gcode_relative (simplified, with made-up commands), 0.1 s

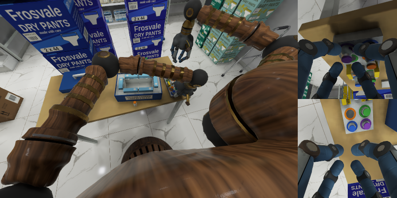R 600 -450 186, 0 0 -100, 90 44 0, 26, tips 0 -23 179, 23 0 179, 0 23 179, -23 0 179. L 415 -399 56, 37 -15 -92, -34 90 -28, 35, tips 0 29 178, 28 0 178, 0 -26 178, -25 0 178. Base. Camera 97 -30 669, 47 -18 -87, -36 -93 0

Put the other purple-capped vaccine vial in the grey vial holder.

T1 G91 G1 X14.5 Y8.2 Z-4.9 A0.0 B0.0 C0.4 S26.5
T2 G91 G1 X-0.4 Y11.0 Z13.6 A0.4 B1.1 C0.0 S25.9
